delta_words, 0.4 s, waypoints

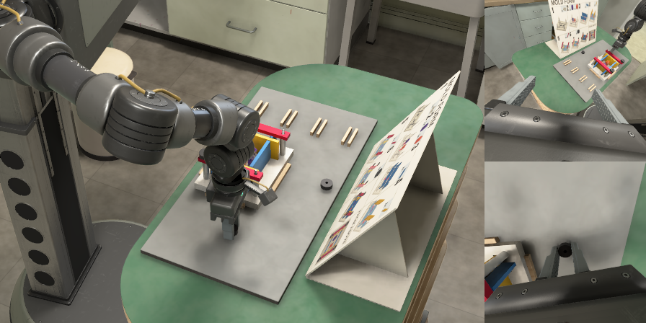R -29 1217 1100, 0 100 0, -30 0 -95, 24. L 173 951 1704, 22 59 -78, -96 0 -28, 110. Base. Camera 1246, 0 68 73, 100 1 0

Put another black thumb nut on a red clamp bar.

R right 4 up 51 away 8 ccw 20 close 24 L right 0 B500500500
